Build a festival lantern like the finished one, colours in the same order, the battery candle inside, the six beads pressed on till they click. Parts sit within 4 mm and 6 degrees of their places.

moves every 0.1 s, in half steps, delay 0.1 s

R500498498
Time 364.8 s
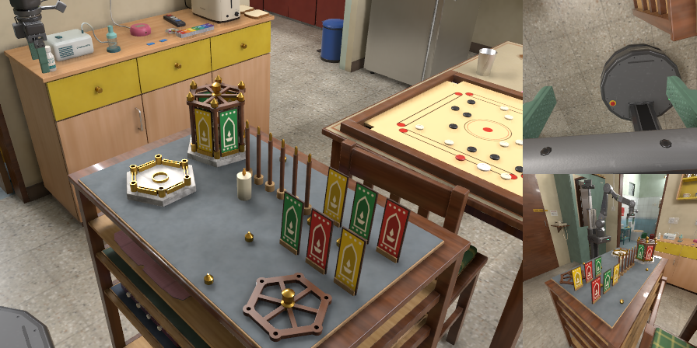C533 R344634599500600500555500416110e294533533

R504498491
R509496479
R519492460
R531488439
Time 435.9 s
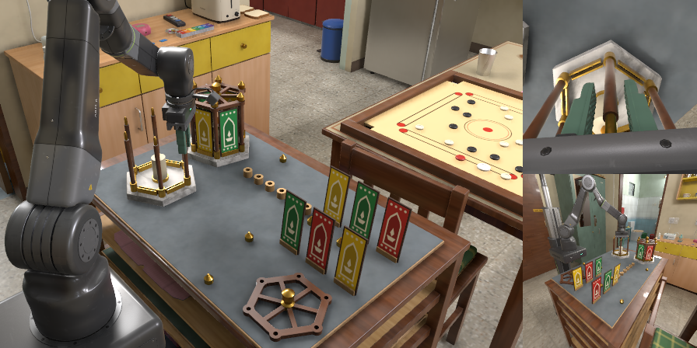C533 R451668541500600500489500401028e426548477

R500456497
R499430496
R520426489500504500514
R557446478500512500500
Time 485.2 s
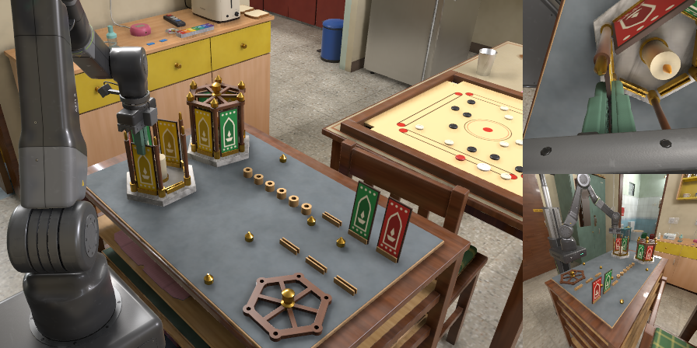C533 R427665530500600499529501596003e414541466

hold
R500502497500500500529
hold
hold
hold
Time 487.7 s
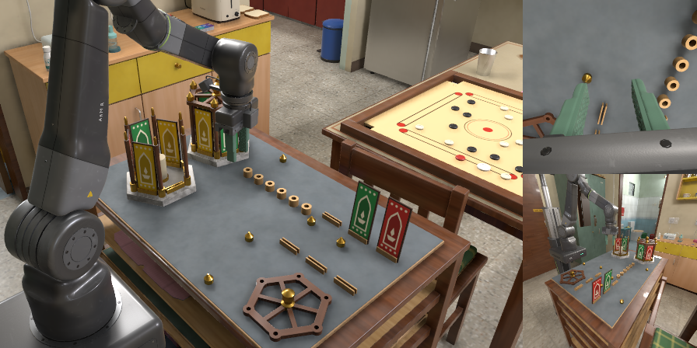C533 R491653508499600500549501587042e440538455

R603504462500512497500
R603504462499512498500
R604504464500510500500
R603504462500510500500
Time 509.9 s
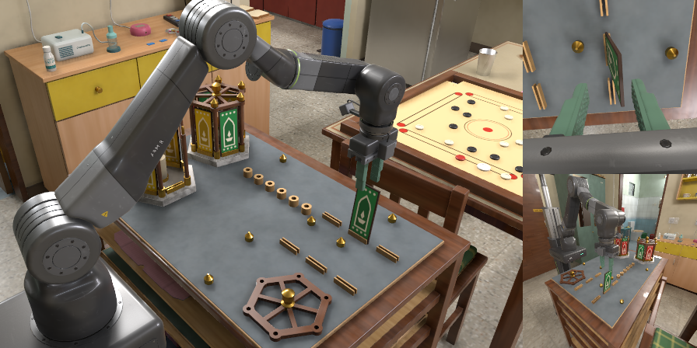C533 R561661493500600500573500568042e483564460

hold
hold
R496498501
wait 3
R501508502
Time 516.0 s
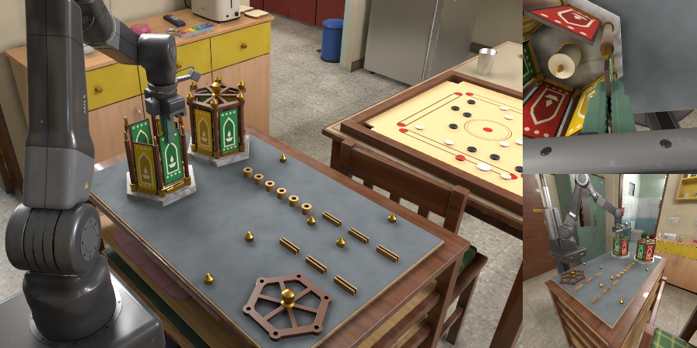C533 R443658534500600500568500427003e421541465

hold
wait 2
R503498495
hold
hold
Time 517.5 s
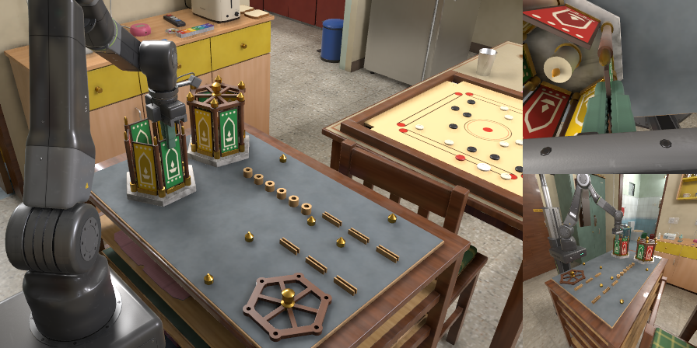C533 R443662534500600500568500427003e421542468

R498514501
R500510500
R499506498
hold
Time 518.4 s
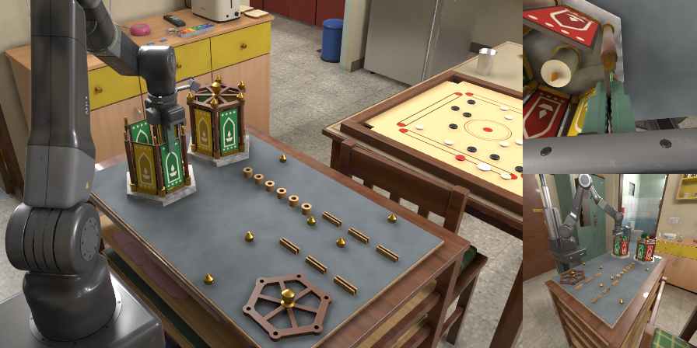C533 R443665534502600499568498427009e421543470

hold
hold
R500490497
R500476497
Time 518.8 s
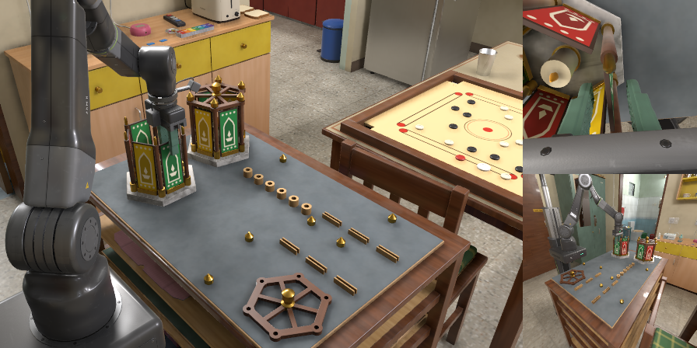C533 R443665534501600499568498427032e421543470

R505458491501500502514
R514440479
R532448457
R551478432
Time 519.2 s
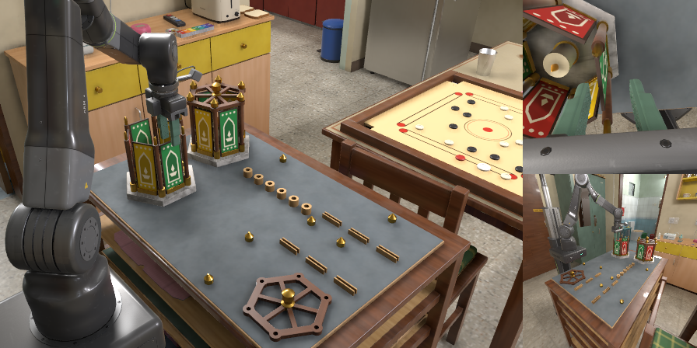C533 R445655531501600500568499427046e421540464

R564504416
R567512411
R566514409
R566518409
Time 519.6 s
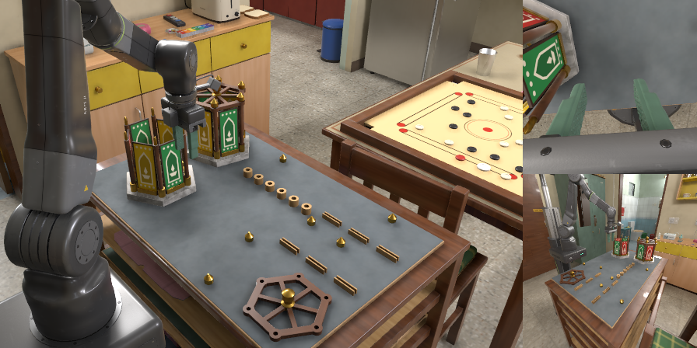C533 R459656514500600500568499427046e426536454

R567520411
R566520412
R566520412
R566520412
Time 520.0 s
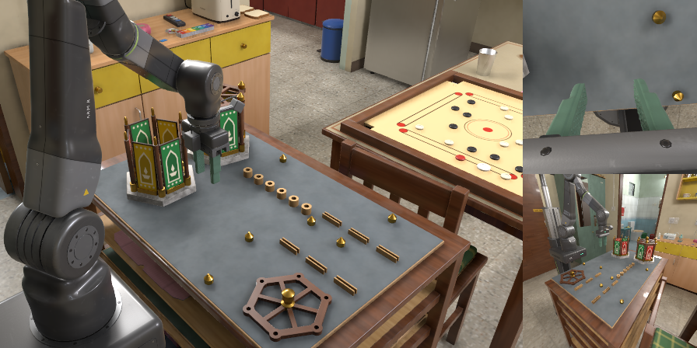C533 R473660495500600500568500427046e431534448

R566522412
R566522412
R567522414
R567524414
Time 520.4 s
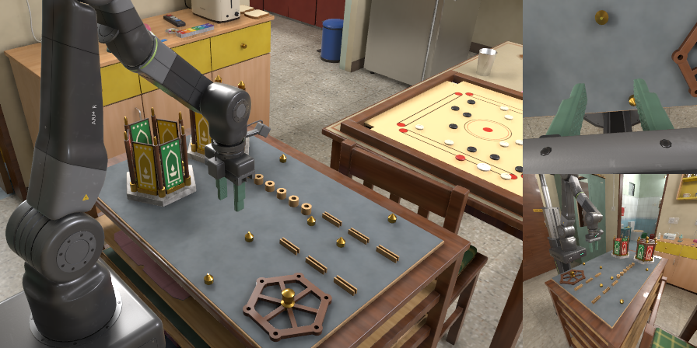C533 R487665476500600500568500427046e438534444

R567524414
R566524412500500500500
R567526414
R567528414
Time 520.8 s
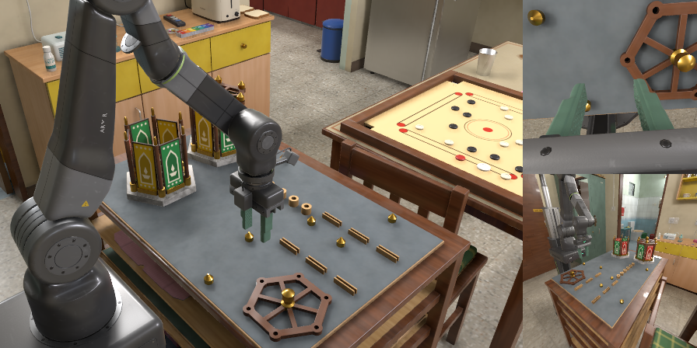C533 R501671457500600500568501427046e449536441

R562526420
R552524431
R540524448
R527522466
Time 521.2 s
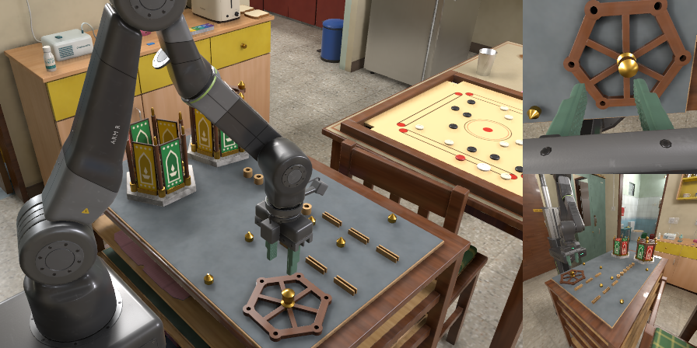C533 R514676441500600500568501427046e461540437

R515514480
hold
R499500498
hold
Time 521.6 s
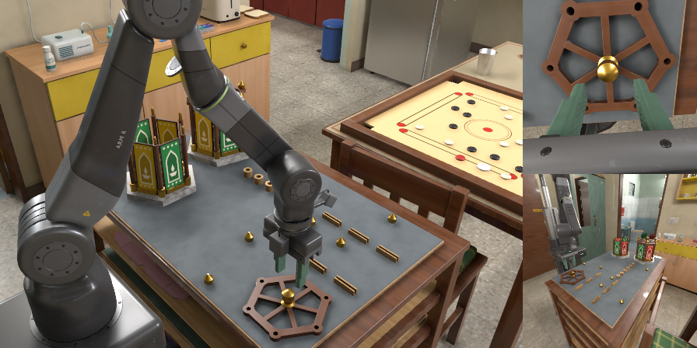C533 R517679437500600500568500427046e467543435

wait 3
R497498502
hold
hold
R497500500
hold
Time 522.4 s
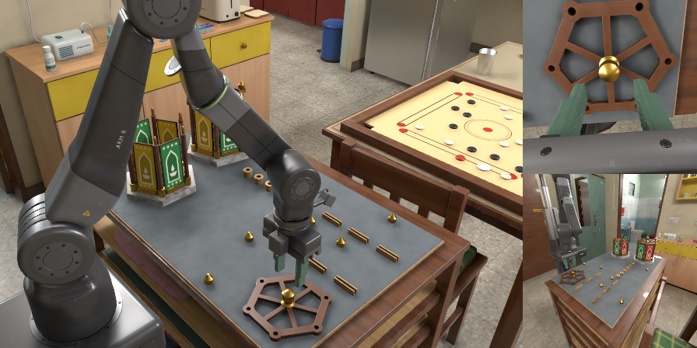C533 R517679438500600500568500427046e467543436

hold
R497508500
R497520500
R498538501
R497550500
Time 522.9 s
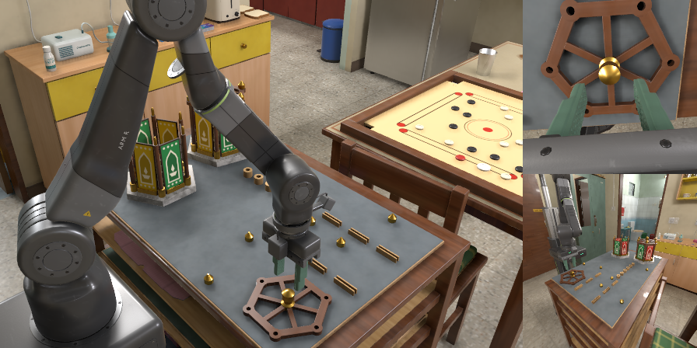C533 R517682438500600500568500427046e468544436

R497548500
R497540500
R497532500
R497524500
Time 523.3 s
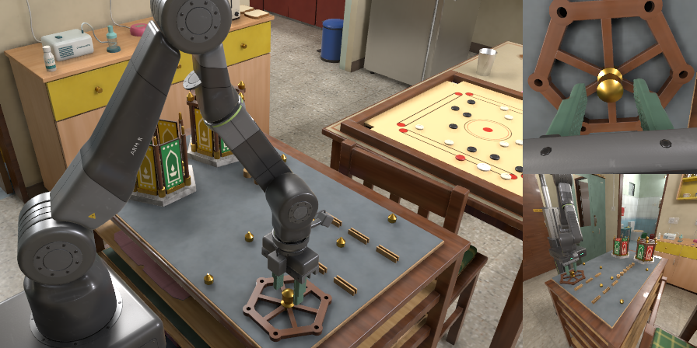C533 R516692438500600500568500427046e476549440

hold
R497502500
hold
R500498500500500500460
R500498500500500500460
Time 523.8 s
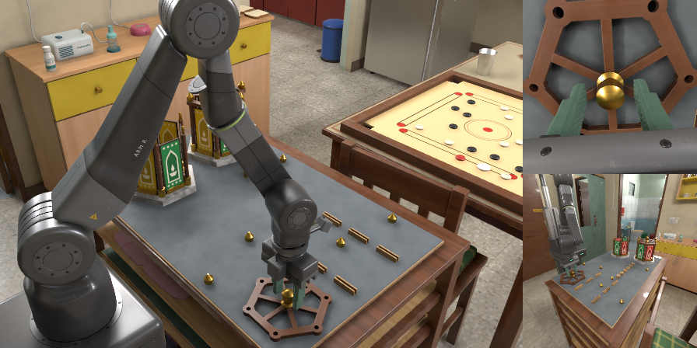C533 R516695438500600500568500427046e479551441

R497500500500500500460
R497500500500500500460
hold
hold
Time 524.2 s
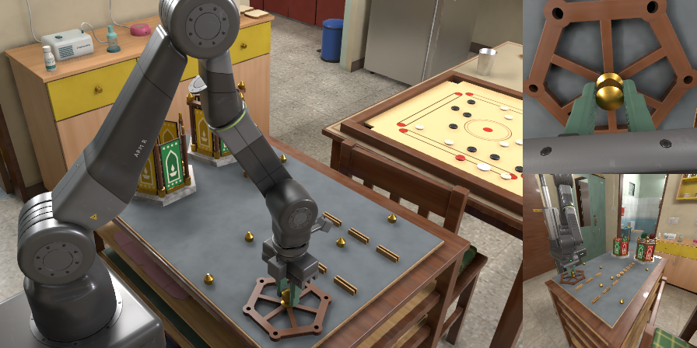C533 R516695438500600500568500427025e479551441

R497490500
R496476501
R485460517500504500500
R467448542500506500500
R449442564500508500500
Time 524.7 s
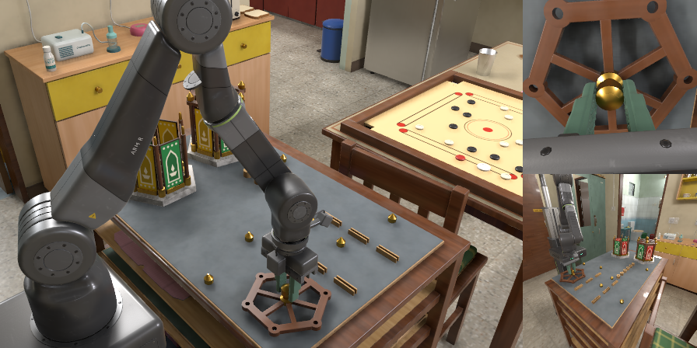C533 R515690439500600500567500426025e475548440

R439442574502510499500
R436444577500510500500
R437446578500510500500
R435448579501510502500
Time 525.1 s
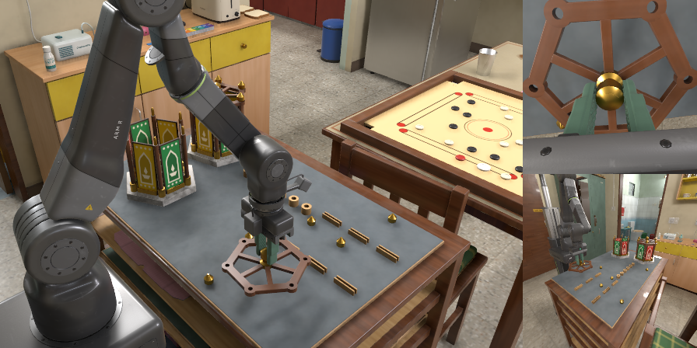C533 R504678454500600499562499422025e457540443

R435448579501510502500
R437450581501510502500
R437450581503512500500
R435450582502512499500
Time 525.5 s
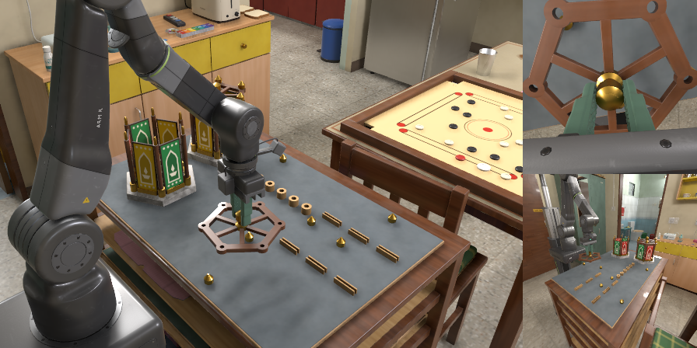C533 R490667471500600499556499417025e442535443

R435450582500510500500
R437452581501510502500
R437452581501510502500
R437454581501510502500
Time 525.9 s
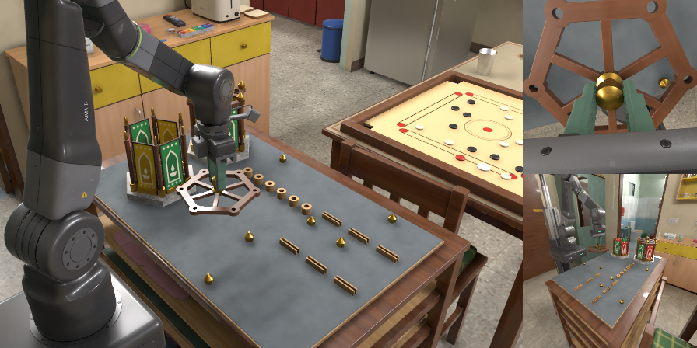C533 R476657489501600500549499413025e431533442

R436454584501510502500
R436454584501510502500
R436456584501510502500
R433458583501510502500
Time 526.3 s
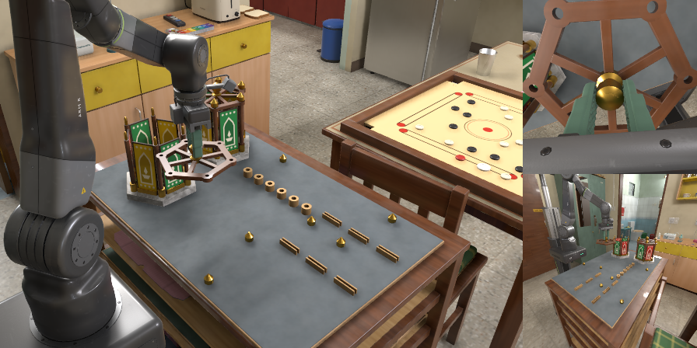C533 R462647507500600500542499409025e425532443

R433460583500512500500
R435464585500512500500
R435468585501510502500
R435476585501510502500
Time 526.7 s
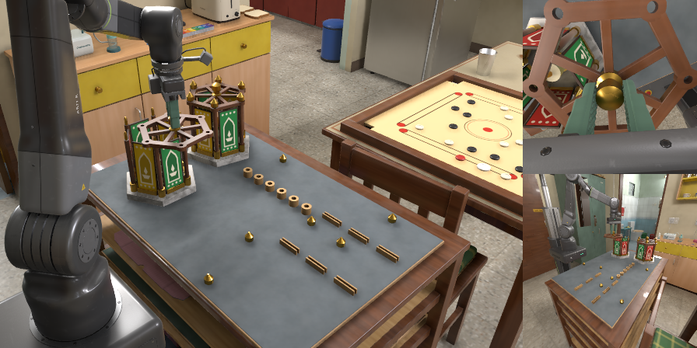C533 R448639525501600499534499406025e421534450

R433484583503510500500
R442502572503508500500
R460520550500506500500
R478530527500504500500
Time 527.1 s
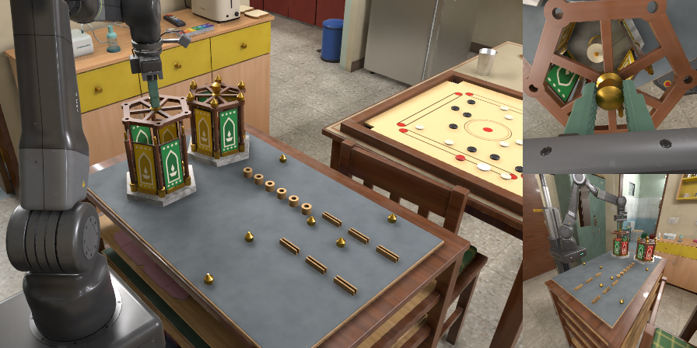C533 R434636543500600500528500404025e417538461

R490532510501504502500
R500522500
hold
R500500497
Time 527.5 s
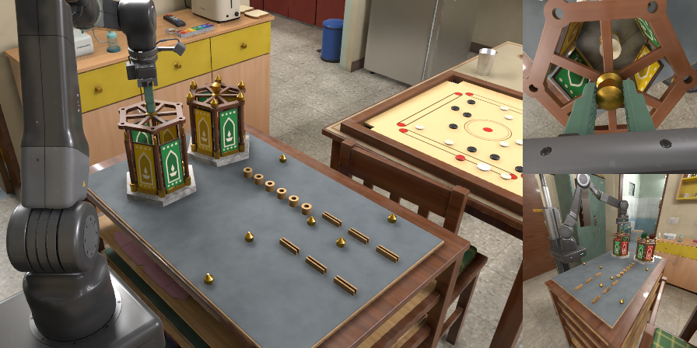C533 R431643547500600500525500403025e416541466

hold
hold
hold
R502496496
R502496493
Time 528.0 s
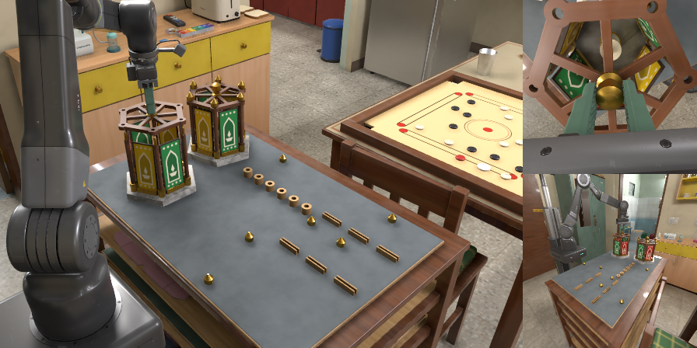C533 R431643547500600500525500403025e416541466

hold
R502498496
hold
hold
R500504500
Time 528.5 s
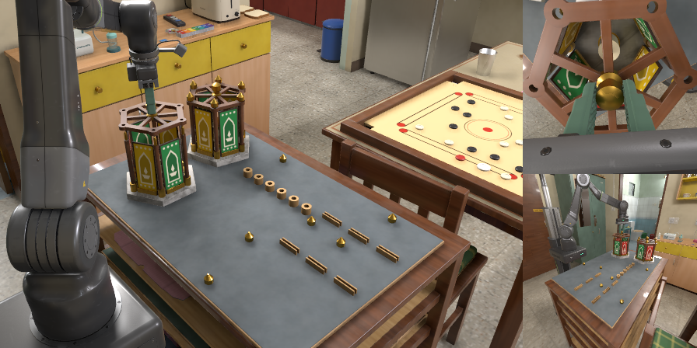C533 R431643547500600500525500403025e416541466

R500510500
R502514499
R500514497
R500516497
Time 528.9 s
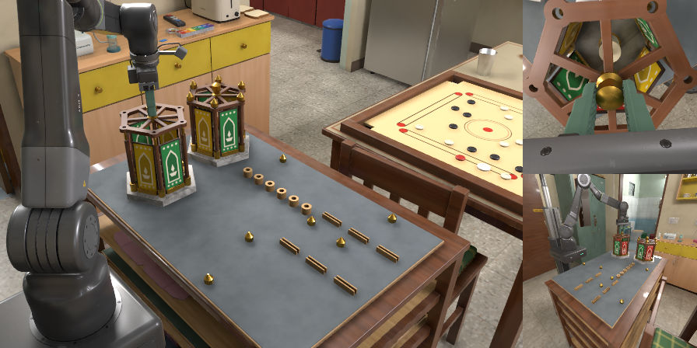C533 R431645547500600500525500403025e416541467

R500518497
R500522497
R500522497
R500512497
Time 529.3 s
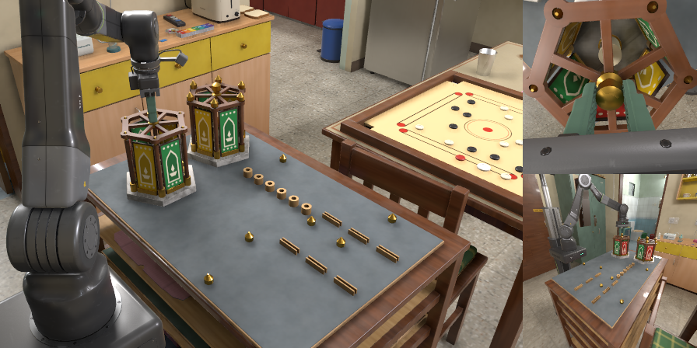C533 R431650547500600500525500403025e416543469

R500502497
hold
hold
R500502497500500500515
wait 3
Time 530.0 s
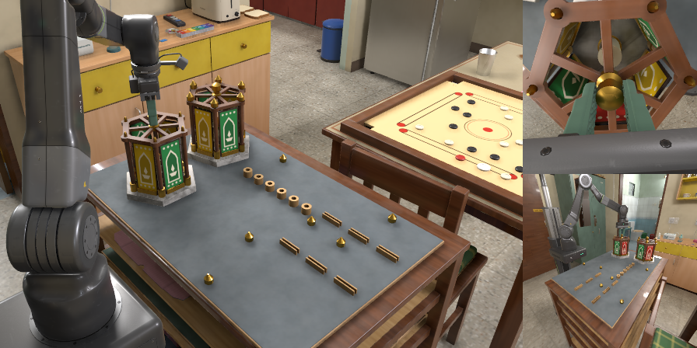C533 R431651547500600500525500403025e416543470

hold
hold
R500490497
R500476497
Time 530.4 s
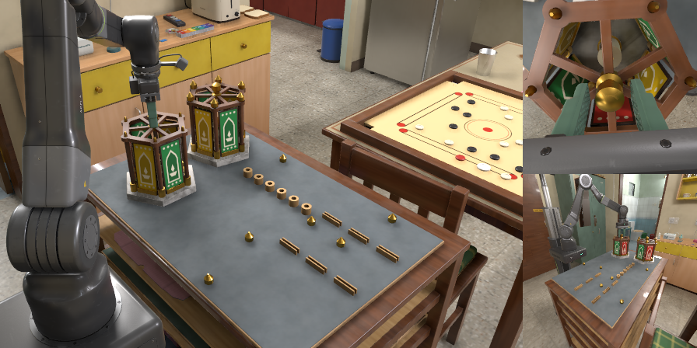C533 R431652547500600500525500403040e416543470

R507454492
R518430481
R537440463
R561476442
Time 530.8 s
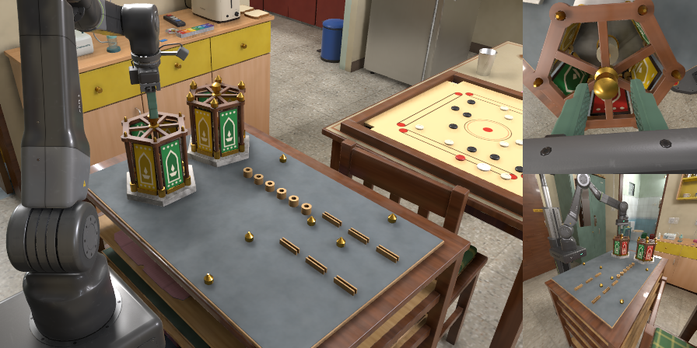C533 R433643545500600500525500403040e417540465

R576514429
R578536428
R574548429
R571554431
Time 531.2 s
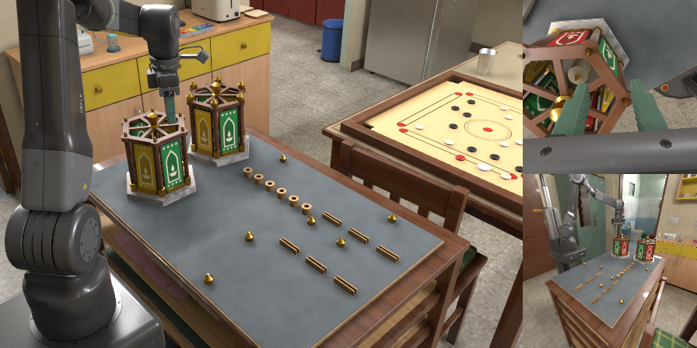C533 R448643532499600500525500403040e422537457

R570558434
R570560434
R569562435
R567562437
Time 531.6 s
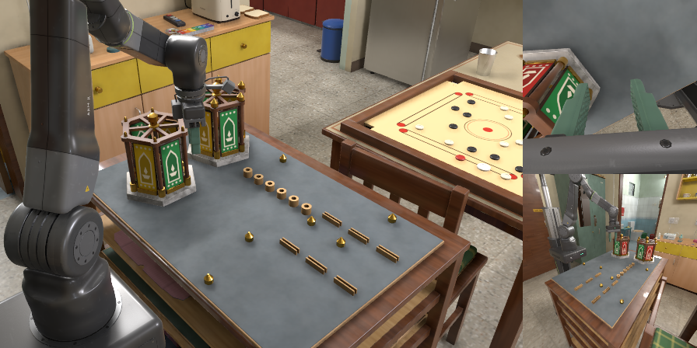C533 R463656518499600500525500403040e429537456

R567564437
R567564437
R567564437
R566564438
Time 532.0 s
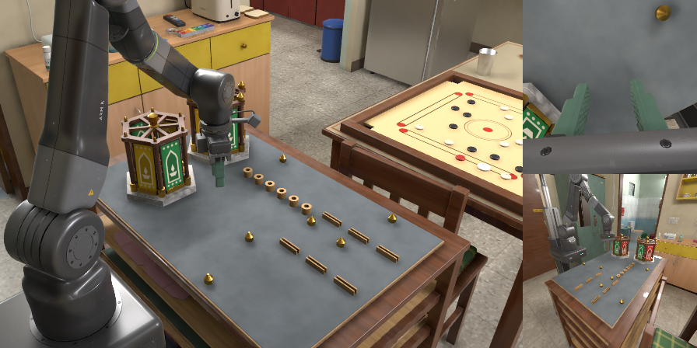C533 R478670504499600500525500403040e439540460

R561562442
R551558449
R539548462
R526536474
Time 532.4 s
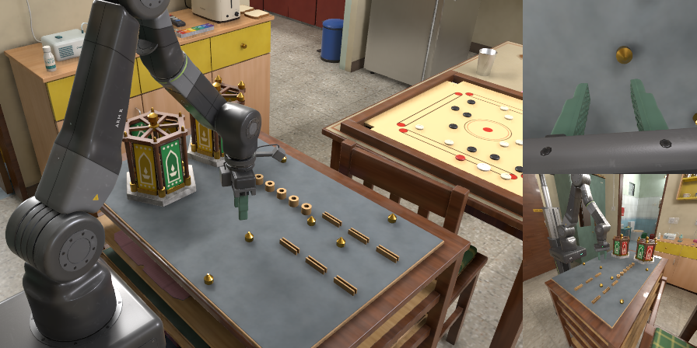C533 R491684492499600500525500403040e452546464

R513520484
R503506495
R499500498
hold
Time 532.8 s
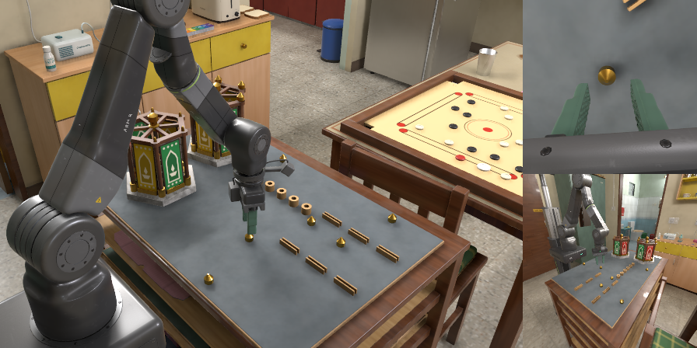C533 R495689489500600500525500403040e457549466

hold
hold
hold
R497500500
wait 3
R498508501
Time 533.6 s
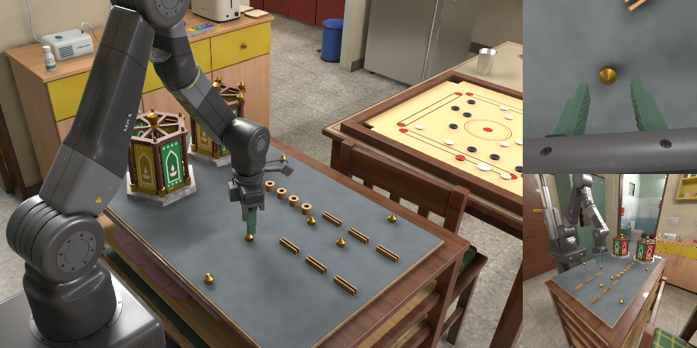C533 R495689489500600500525500403040e457549466

R497520502
R498534501
R499540498
R499536498
